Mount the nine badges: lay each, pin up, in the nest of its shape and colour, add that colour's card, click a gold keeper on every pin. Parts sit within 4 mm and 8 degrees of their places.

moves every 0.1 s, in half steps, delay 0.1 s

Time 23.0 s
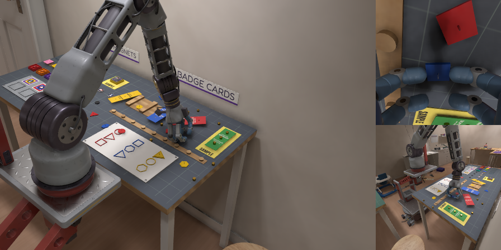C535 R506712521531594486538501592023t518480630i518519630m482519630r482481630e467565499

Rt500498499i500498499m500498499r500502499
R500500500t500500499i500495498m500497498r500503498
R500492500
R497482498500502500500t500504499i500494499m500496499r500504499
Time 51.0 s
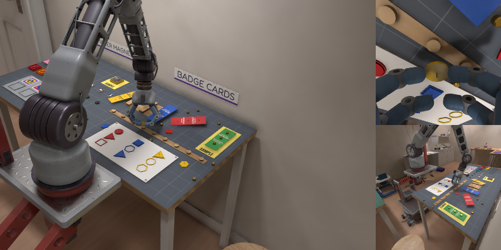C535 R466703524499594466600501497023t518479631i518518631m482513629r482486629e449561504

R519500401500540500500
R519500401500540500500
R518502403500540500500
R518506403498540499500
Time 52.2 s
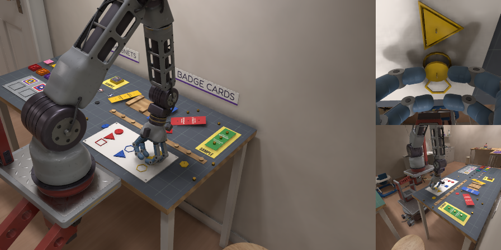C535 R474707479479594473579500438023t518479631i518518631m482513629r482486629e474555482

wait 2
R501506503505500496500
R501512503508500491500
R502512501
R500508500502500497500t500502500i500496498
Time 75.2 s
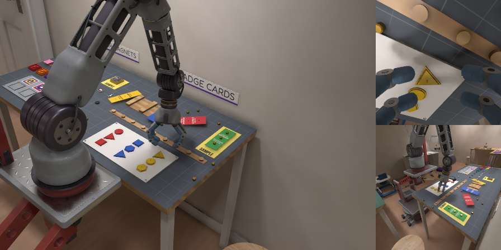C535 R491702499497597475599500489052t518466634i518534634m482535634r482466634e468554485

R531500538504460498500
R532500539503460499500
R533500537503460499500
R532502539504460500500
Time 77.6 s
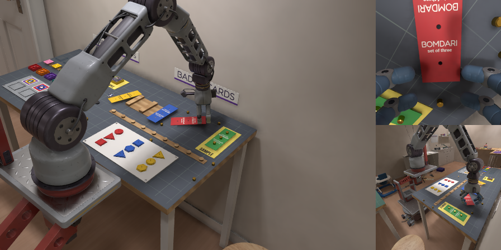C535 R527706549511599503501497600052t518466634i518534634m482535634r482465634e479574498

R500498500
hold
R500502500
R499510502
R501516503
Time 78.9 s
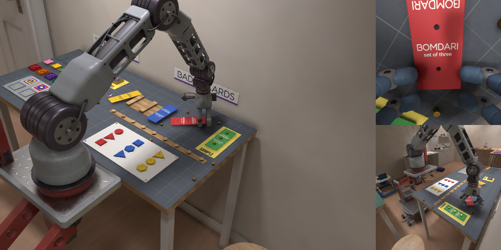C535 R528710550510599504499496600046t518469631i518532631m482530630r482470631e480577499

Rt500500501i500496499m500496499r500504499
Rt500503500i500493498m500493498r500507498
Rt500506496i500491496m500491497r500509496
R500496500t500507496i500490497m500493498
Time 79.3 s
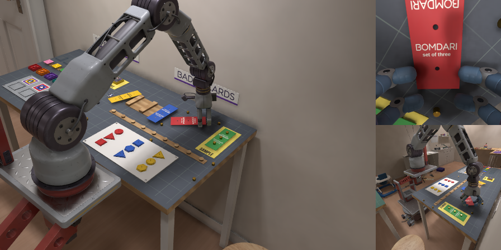C535 R528710550510599504499496600046t518468633i518530631m482525629r482475629e480577499

R500488500m500495499r500505499
R496476500i500490496r500502500
R483466497500496500500i500489496m500499500
R461462490500488500500
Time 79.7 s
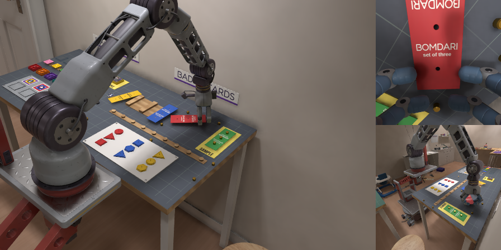C535 R527707550510599504499496600046t518468631i518531631m482519628r482481627e480575498

R432468484499478502500
R407478479498472503500
R396488477497468505500
R393494475497466505500
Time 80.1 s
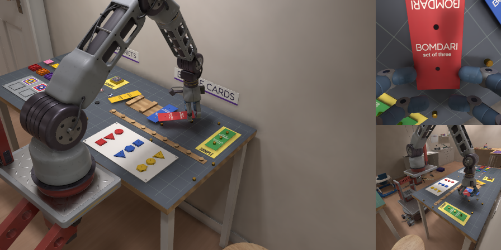C535 R512701546508600505483496598046t518468631i518531631m482519628r482481627e472565496

R393500475497466505500
R391502474495466504500
R393502475495466504500
R393502475496466502500
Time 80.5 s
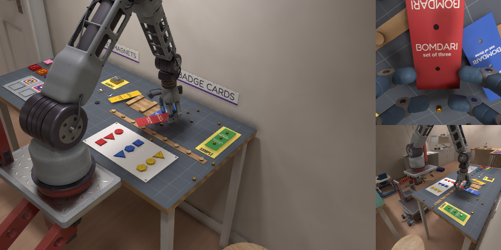C535 R489700541504600504459498591046t518468631i518531631m482519628r482481627e462558495

R394504474498468503500
R393506475495468504500
R393508475495468504500
R396512477496468502500
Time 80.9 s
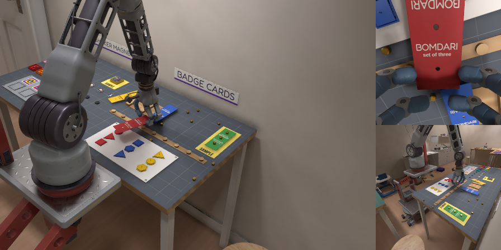C535 R466701535502600502438499579046t518468631i518531631m482519628r482481627e451553496

R404514476496470502500
R418518480496474502500
R439520485498482503500
R460520492499488502500
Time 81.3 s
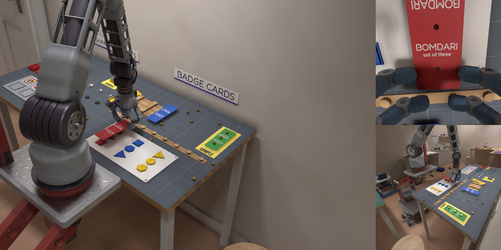C535 R448704531501600500424500565046t518468631i518531631m482519628r482481627e440552498

hold
R496502500
hold
hold
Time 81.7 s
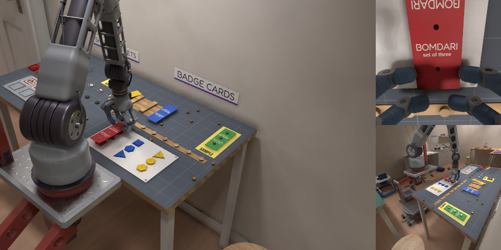C535 R444706530500600500421500562046t518468631i518531631m482519628r482481627e437553500

R502492501
R508482503
R530478509
R554480520
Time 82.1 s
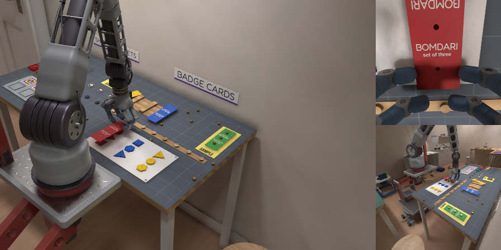C535 R445704530500600500421500562046t518468631i518531631m482519628r482481627e437552499

R580486527t500506498i500488495
R598492533501500498500
R607498536
R609498537503500499500
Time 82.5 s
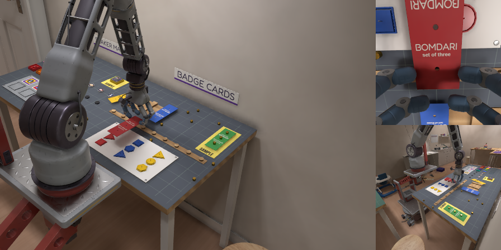C535 R463702536500600500421500562046t518468632i518530631m482519628r482481627e446553497

R609502537
R609506537504500498500
R609514537
R607518536
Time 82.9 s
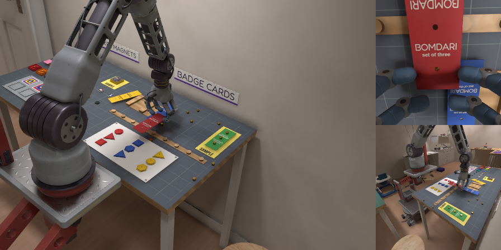C535 R485702545500600502421499562046t518468632i518530631m482519628r482481627e458559498

R599528534501502498500
R587532531
R566532523502500497500
R545528514
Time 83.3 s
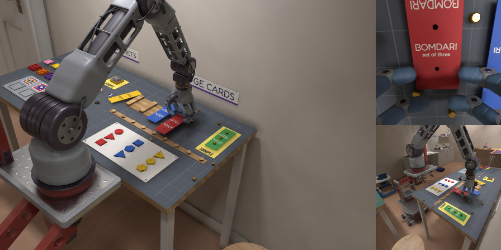C535 R505708552501600503422499562046t518468632i518530631m482519628r482481627e470570501

R522520509
R508514505
R500510500
R498512499t500505499i500492497
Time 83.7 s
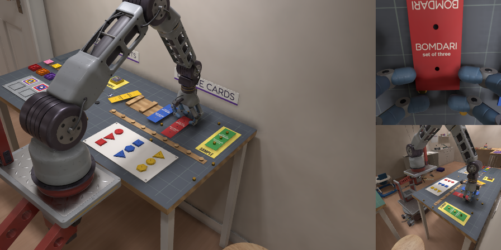C535 R510712553502600503422500562046t518468631i518530631m482519628r482481627e474575503

Rt500502500i500497499
R498512499t500499501i500499500
R498512499502500501500i500500501m500501500r500499500
Rt500499503i500501500m500502500r500498500
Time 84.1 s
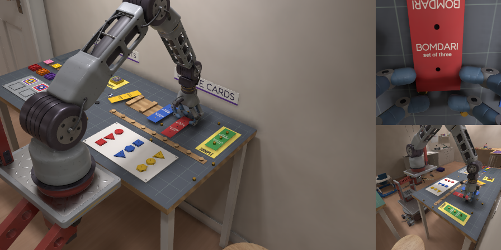C535 R510712553502600503422500562048t518468630i518531630m482519628r482481627e474575503

Rt500499503i500501500
Rt500497506i500503503m500504500r500496501
Rt500494508i500504505m500508501r500491501
Rt500493508m500512505r500488506
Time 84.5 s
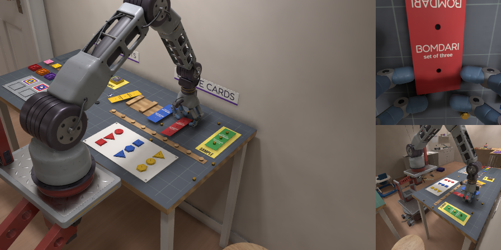C535 R510713553502600504422499562050t518467634i518534632m482522628r482478628e474576503

Rt500493505m500512507r500488507
R498508499t500494502
Rt500494501
Rt500492501i500500501m500502502r500498502
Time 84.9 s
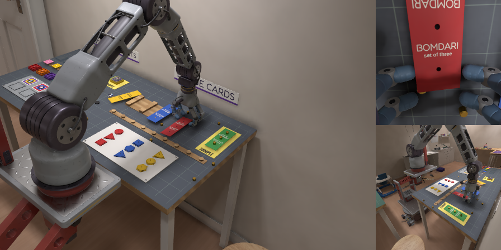C535 R509712553502600503422500562053t519466637i518536635m482534635r482466635e474575503

R499504497t500493502i500501502m500502503r500498503
R499498497t500492501i500501501m500502501r500499501
R501496498t500492503i500503503m500502502r500498502
R500494500t500496503i500502502
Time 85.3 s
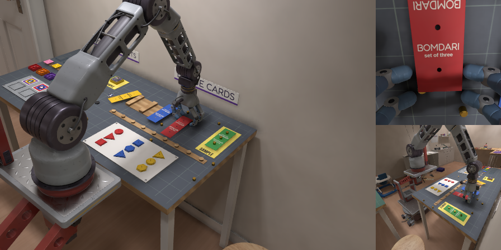C535 R509712553502600503422499562060t519460637i518537637m482537637r482464637e474575503

R500488500t500499503m500501502
R498482499t500502502i500498499m500499500r500501500
R498470496m500499499
R492462490t500505497i500497497m500497497r500503497
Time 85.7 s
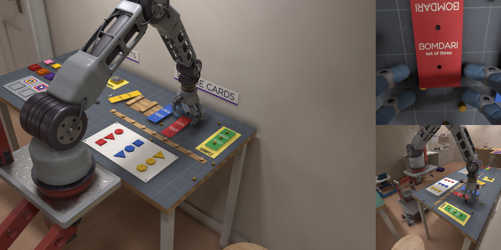C535 R509709553502600504422499562063t519459641i518538638m482538638r482462638e473573502

R482458477t500506496i500498500m500499500r500502500
R471460463t500506498i500495500m500495500r500505500
R464468456t500501498i500499497m500499497r500501497
R464480456t500500499i500500499m500500499r500500499
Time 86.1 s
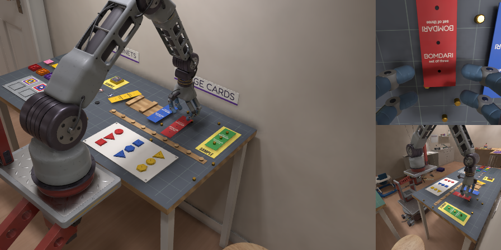C535 R505701547502600504422499562052t519466637i518534637m482534637r482466637e470565497

R469488462t500501500i500497499m500497499r500503499
R479494473t500500498i500501499m500501499r500499499
R490498486t500501500i500498499m500498499r500502499
Rt500498500i500503500m500502500r500497500
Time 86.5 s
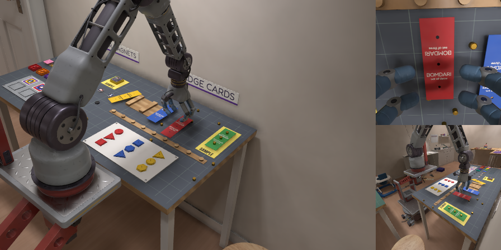C535 R499698540502600504422499562051t519466636i518533635m482533635r482467635e466558493

Rt500500498i500502499m500501499r500498499
Rt500500498
Ri500500499
R503500499
R506500499 B500500502
R508500495500502500500 B500500503
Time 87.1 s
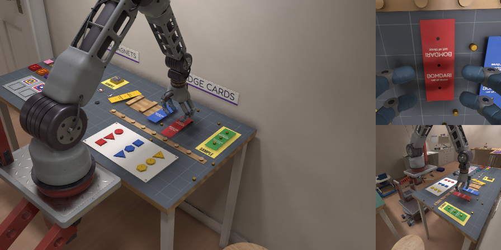C535 R500698540502600504422499562053t519466634i518535634m482534634r482465634e466558492

R509500494 B500500505
R513500491500502500500 B500500506
R514500490500502500500 B500500507
R517500487500504500500 B500499508
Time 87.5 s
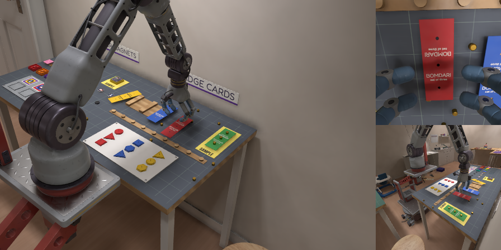C535 R499698540502600504421499562053t519466634i518535634m482534634r482465634e466558493

R520500487500504500500 B500499509
R522500483500504500500 B500499510
R523500482500504500500 B500500511
R526500481500506500500 B499499512
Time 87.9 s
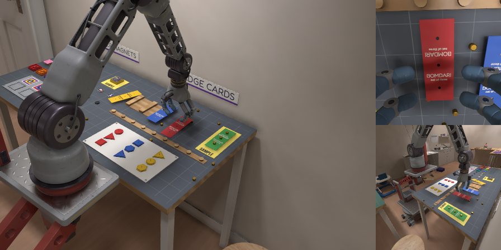C535 R499698540501600504422499562053t519466634i518535634m482534634r482465634e465558493

R529500480500506500500 B499499513
R531500477500506500500 B500499514
R534500476500506500500 B501499516
R536500473500506500500 B500499517
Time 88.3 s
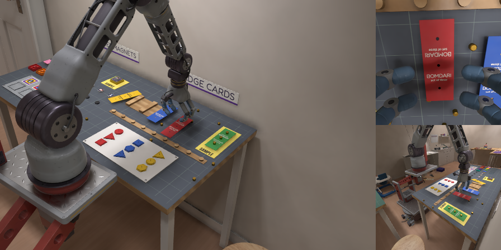C535 R499698540501600504422499562053t519466634i518535634m482534634r482465634e465558493

R538500474500506500500 B499499517
R537500471500508500500 B500499518
R541500472498508499500 B500499519
R542500470498508499500 B500499520
